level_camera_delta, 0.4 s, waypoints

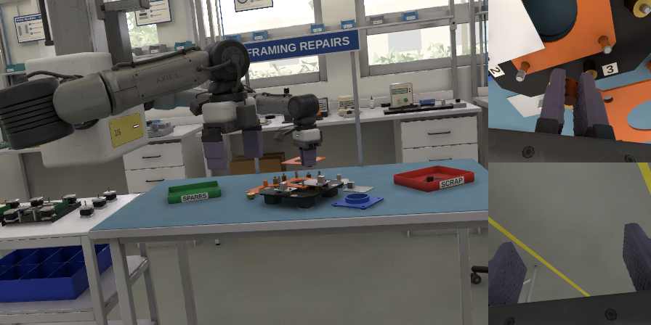R -34 155 936, 0 100 0, 63 0 78, 94. L 167 305 1591, 0 100 0, -30 0 95, 12. Base. Camera 412, -2 18 98, 99 12 0

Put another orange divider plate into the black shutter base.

R500500500 L476484384500500500488 B500500500
